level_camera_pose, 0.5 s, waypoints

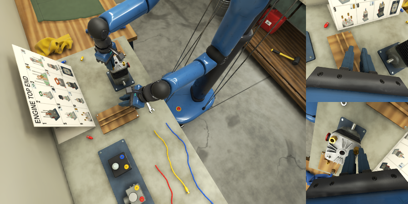R -183 677 483, 0 100 0, -41 0 -91, 12. L -119 725 315, -76 64 4, 5 0 100, 20. Base. Camera 853, 3 92 40, 100 -3 0
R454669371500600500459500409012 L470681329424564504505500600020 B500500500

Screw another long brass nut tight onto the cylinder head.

R456670372500600500400500496007
